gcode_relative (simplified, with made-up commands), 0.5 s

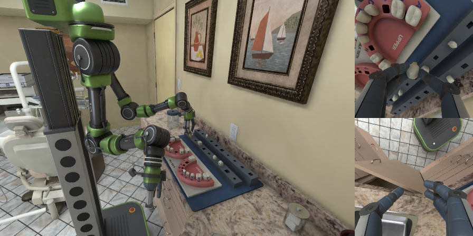R 203 -478 131, 0 1 -100, 49 87 0, 41, tips 0 -29 146, 12 28 146, -12 28 147. L 574 -31 135, 4 -18 -98, 86 51 -6, 16, tips 0 15 144, 12 -17 147, -12 -18 147. Base. Camera 108 -921 634, 35 86 -37, 93 -38 1

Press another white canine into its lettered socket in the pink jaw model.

T1 G91 G1 X-0.1 Y-0.3 Z-0.1
T2 G91 G1 X-96.6 Y-48.5 Z-6.8 A-0.1 B-0.4 C17.1 S0.6
